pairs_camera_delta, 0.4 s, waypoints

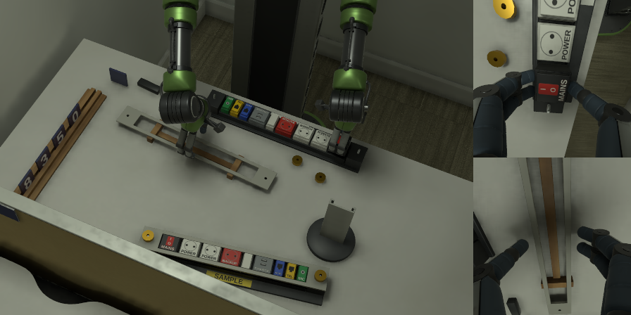R -107 -45 1803, -4 54 84, -46 74 -50, 64, tips 0 -40 145, 12 41 147, -12 41 146. L 272 -46 1803, -4 55 83, 41 -75 52, 40, tips 0 28 145, 12 -28 147, -12 -28 146. Base. Camera 1543, 4 -54 -84

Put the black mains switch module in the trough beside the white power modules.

R: position x=+0 y=+13 z=+19 rotation rx=-0.1 ry=+0.0 rz=+0.0 grip=+2 thumb thumb_x=+0 thumb_y=-2 thumb_z=+0 index index_x=+0 index_y=+0 index_z=+0 middle middle_x=+0 middle_y=+0 middle_z=+0 | L: position x=-1 y=+13 z=+20 rotation rx=-0.1 ry=+0.0 rz=+0.0 grip=-15 thumb thumb_x=+0 thumb_y=-14 thumb_z=-4 index index_x=+0 index_y=+14 index_z=-3 middle middle_x=+0 middle_y=+13 middle_z=-3 | base forward=+0 left=+0 turn_left=+0.0
